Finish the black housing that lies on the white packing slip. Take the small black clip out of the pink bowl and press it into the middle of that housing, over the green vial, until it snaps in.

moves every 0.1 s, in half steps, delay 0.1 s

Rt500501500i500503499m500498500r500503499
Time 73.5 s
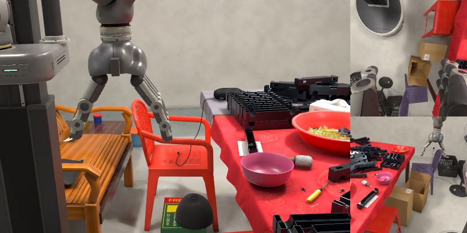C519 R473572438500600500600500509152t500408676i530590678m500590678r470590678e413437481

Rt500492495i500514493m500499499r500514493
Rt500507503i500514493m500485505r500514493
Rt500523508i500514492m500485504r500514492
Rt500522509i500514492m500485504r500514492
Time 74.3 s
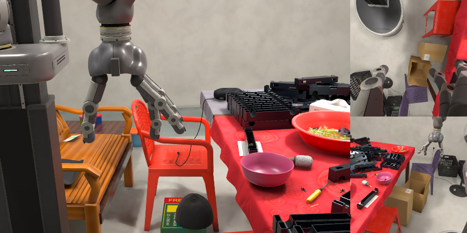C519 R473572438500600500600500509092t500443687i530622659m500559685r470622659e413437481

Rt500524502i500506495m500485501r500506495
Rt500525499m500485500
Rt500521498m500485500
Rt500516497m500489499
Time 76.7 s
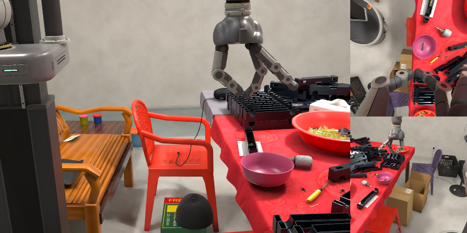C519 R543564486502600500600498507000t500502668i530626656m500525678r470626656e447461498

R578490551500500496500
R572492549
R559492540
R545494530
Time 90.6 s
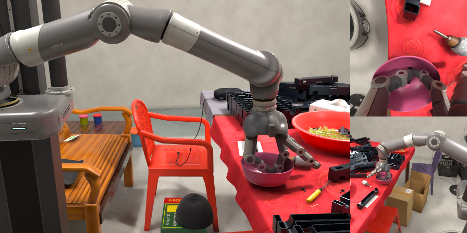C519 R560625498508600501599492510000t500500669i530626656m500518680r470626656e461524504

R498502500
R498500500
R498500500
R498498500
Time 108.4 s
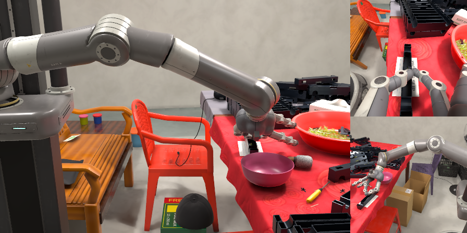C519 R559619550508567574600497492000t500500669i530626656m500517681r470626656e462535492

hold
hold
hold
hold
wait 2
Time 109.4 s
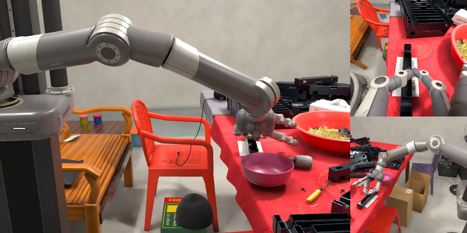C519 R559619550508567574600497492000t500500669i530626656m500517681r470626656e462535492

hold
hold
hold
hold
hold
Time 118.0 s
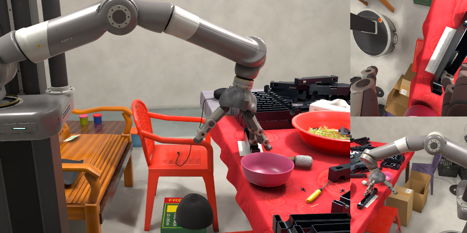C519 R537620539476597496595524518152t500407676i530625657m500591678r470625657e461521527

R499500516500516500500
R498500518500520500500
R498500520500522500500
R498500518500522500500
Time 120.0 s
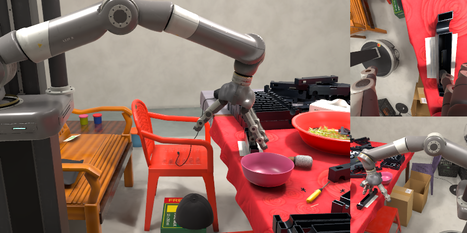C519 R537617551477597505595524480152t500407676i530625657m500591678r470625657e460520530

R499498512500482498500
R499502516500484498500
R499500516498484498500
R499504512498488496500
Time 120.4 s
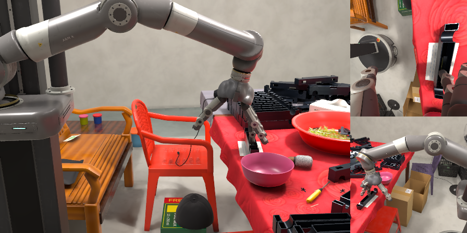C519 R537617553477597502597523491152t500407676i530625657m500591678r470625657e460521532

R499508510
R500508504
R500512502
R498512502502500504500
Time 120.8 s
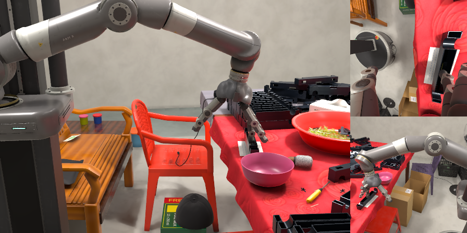C519 R537618555479598501598521495152t500407676i530625657m500591678r470625657e460521533

R496510502501500506500
R496516502501500508500
R496520502501498512500
R494526499501498516500
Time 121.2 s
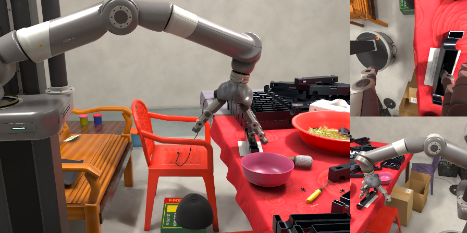C519 R537619555478597502597522495152t500407676i530625657m500592678r470625657e461524533

R492530499500498518500m500498501
R490534499500498520500
R488538501500498522500
hold
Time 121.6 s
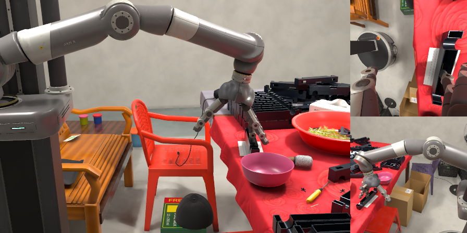C519 R538618555476597501597524494152t500407676i530625657m500589679r470625657e462528534

hold
hold
hold
R493544493502490520500m500495502
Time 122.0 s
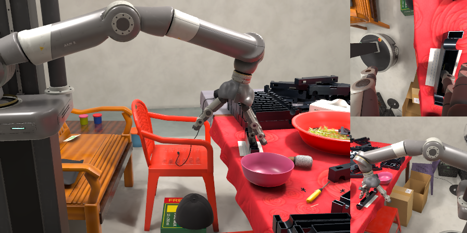C519 R537618556474597502596526491152t500407676i530625657m500594677r470625657e462527534

R493546491m500494502
R493550491502490522500
R493554489502488522500m500491504
R491560487502486522500m500489505
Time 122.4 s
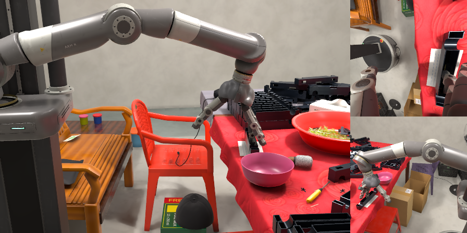C519 R537618557471596504595529489152t500407676i530625657m500596675r470625657e463532534

Rm500488505
R490566483m500487505
R488566479498486518500m500486506
Rm500486506
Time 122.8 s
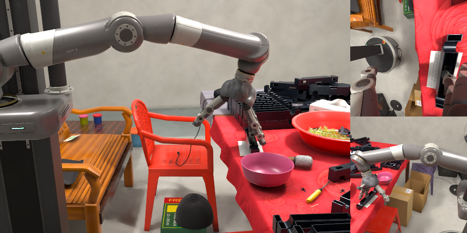C519 R537617559470595505595531490152t500407676i530625657m500595676r470625657e464535535

Rm500485506
Rm500484506
Rm500482506
Rm500482507
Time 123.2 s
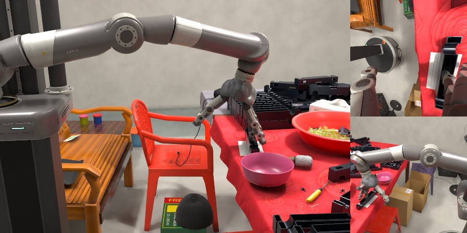C519 R537617559470595505595531491152t500407676i530625657m500595676r470625657e464536535

Rm500481507
R487564469m500480507
R487560471497488514500m500478508
R484556472497488512500m500479508
R488550473497486510500m500478508
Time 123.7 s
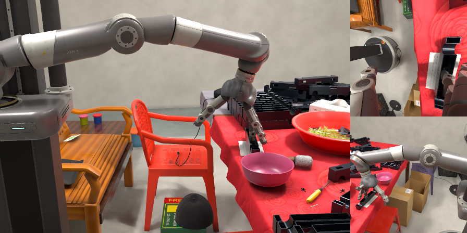C519 R537618559471596504595529491152t500407676i530625657m500596676r470625657e463531535

R494542473497488508500m500475509
R496536480499492508500m500474509
R495528484499494508500m500475508
R491520489499498510500m500478507
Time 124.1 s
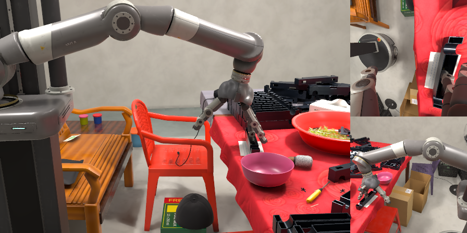C519 R538619558478598502597522496152t500407676i530625657m500588679r470625657e461524534

R486514495499502510500
R488510499499502508500m500487504
R492506501499502506500m500491502
R494500501500502504500m500497500
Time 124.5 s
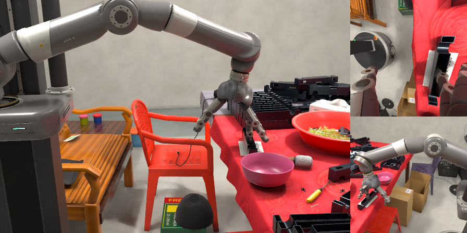C519 R538619557480598501598520496146t500407676i530625657m500577683r470625657e460521534

R494494501500500502500m500501499
R496486500m500506498
R500482500m500510497
R500482500m500513496
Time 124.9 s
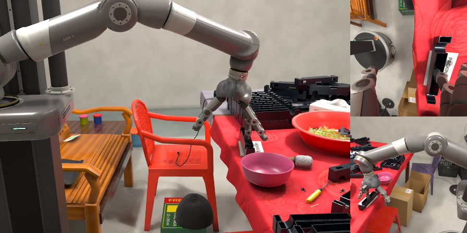C519 R537616558480598501598520496149t500407676i530625657m500580682r470625657e459520534

R500484500
R498484500m500507498
R496482498
R496478498m500502499
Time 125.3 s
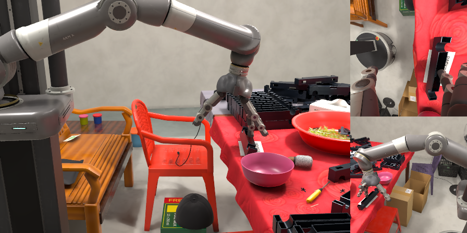C519 R537613558480598501598520496152t500408676i530625657m500590679r470625657e459518534

R492460495
R489442493
R487432491
R487432493
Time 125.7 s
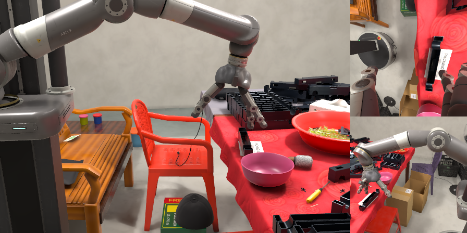C519 R535602556480598501598520496152t500407676i530625657m500591678r470625657e455511533

R490444495
R492462495
R496480498
hold
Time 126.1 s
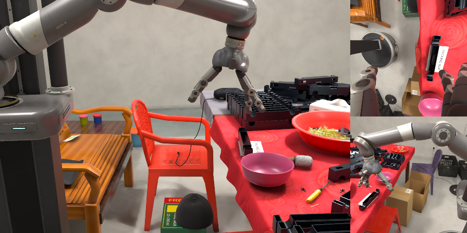C519 R533592555480598501598520496152t500407676i530625657m500591678r470625657e453506532

hold
hold
hold
hold
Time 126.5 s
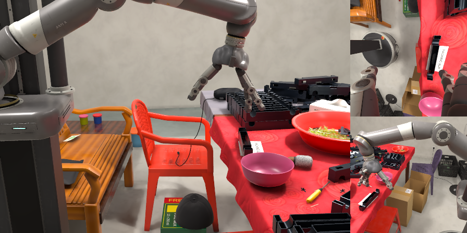C519 R533591555479598501598521496152t500407676i530625657m500591678r470625657e453506532

hold
hold
hold
hold
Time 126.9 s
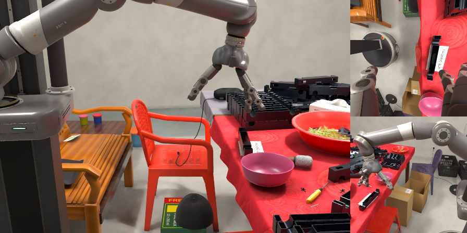C519 R533591555479598501598521496152t500407676i530625657m500591678r470625657e453506532

hold
hold
hold
hold
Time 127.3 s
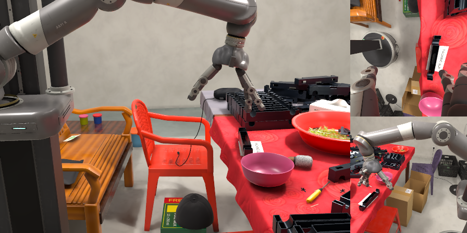C519 R533591555479598501598521496152t500407676i530625657m500591678r470625657e453506532

done
